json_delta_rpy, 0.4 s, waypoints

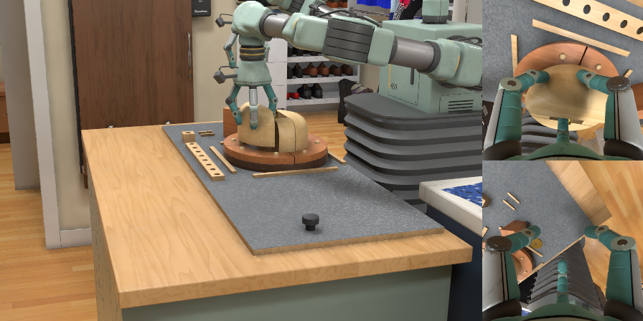R 425 -357 200, 0 0 -100, -96 -29 0, 78, tips 0 -47 147, 40 23 147, -40 23 147. L 523 37 116, 0 0 -100, 72 -69 0, 56, tips 0 33 146, 26 -17 145, -38 -20 147. Base. Camera 975 1565 479, -26 -93 -28, -96 27 0

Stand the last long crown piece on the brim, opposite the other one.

{"right": {"position": {"x": -0.5, "y": 1.0, "z": -0.2}, "thumb": {"thumb_x": 0.0, "thumb_y": 0.3, "thumb_z": 0.2}, "index": {"index_x": -0.1, "index_y": 0.0, "index_z": 0.1}, "middle": {"middle_x": -0.7, "middle_y": 0.1, "middle_z": 0.6}}, "left": {"position": {"x": -10.4, "y": -0.8, "z": -4.4}, "rotation": {"roll": -0.9, "pitch": -1.2, "yaw": -2.4}, "grip": 0.29, "thumb": {"thumb_x": -1.0, "thumb_y": -8.8, "thumb_z": -2.9}, "index": {"index_x": -11.0, "index_y": -1.5, "index_z": -2.9}, "middle": {"middle_x": 24.7, "middle_y": 14.5, "middle_z": -9.0}}, "base": {"forward": 0.0, "left": 0.1, "turn_left": 0.0}}
